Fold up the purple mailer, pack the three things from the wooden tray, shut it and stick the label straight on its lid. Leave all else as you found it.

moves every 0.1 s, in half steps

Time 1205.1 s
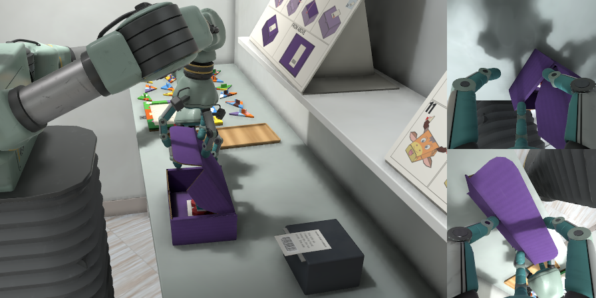C526 R482610486486599498437493577083t500449647i542524647m456523646e477539419 L482638517506592461593481469080t500548646i541476647m458476646e431588591

R487546496498498510500t500501500i497498500
R504552498499498498500i496498500m505500500
R515552499498498492500i494497500m503501500 Lm505495503
R517546498499500485500t500499500i494497500e504512507
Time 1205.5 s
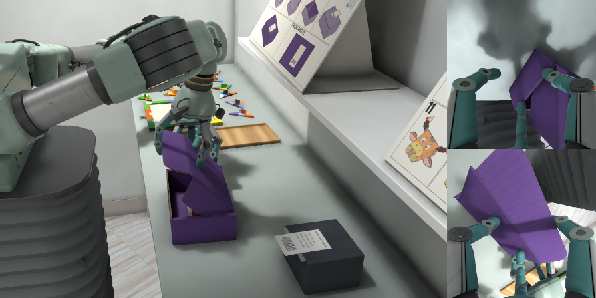C526 R481616486483598498437490577085t500450647i547527647m458522646e479544419 L482637517507592461593481470080t500548647i541476647m458476646e431588591

R513540498502500477500e499500503
R513540498503500471500
R515540499503500471500
R520540499502500477500m502502501
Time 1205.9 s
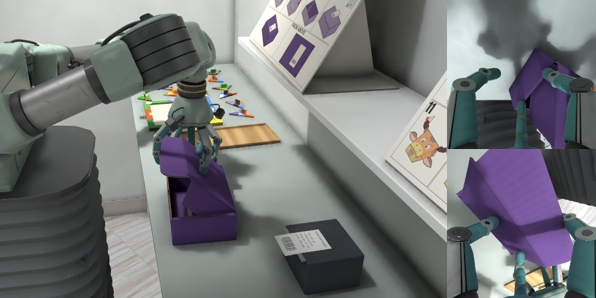C526 R482620486497600500437498577093t500448646i556532645m457521645e479542418 L482637517506592461593481469079t500548647i541476647m459477646e432588591

R522542500500500482500 Lm503494502
R522542500501500488500
R520542499501500493500
R514542497501500493500
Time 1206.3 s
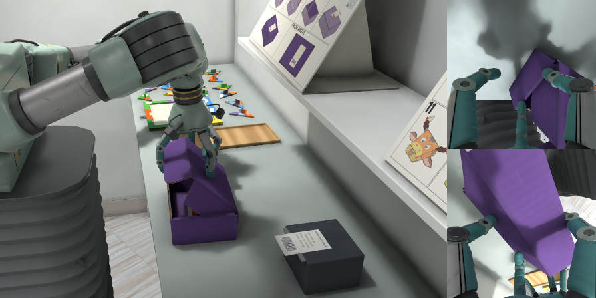C526 R485623487508600501436504577099t500445646i558533645m453520645e478542419 L482637517506592461593481469080t500548647i541476647m459477646e432588591

R506540495502500490500
R497538495503500487500m507503501 Lm503494502
R490534494503500485500
R490532494
